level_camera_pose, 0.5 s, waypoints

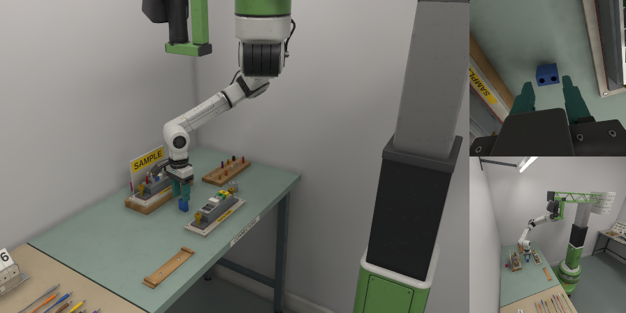R -198 749 1261, 0 100 0, 73 0 -69, 42. Base. Camera 1614, 0 43 90, 100 1 0
R450687565500600500573500431042 B500500500

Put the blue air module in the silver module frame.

R450693565
